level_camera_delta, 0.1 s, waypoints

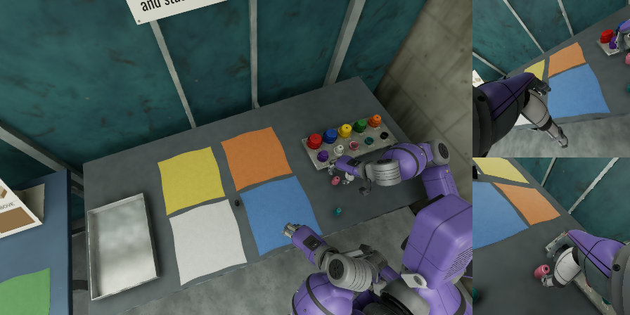R 329 928 392, 0 100 0, -61 0 79, 40, tips 15 20 124, 24 74 125, 6 75 125, -10 40 66. L 147 813 126, 0 100 0, 61 0 -79, 96, tips 15 12 123, 21 -106 124, 4 -106 125, -13 -107 122. Base. Camera 989, -7 88 47, 100 8 0

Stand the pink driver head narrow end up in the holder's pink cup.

R500510499500500500499t500500500i500500500m500500499r500500500 B500500500
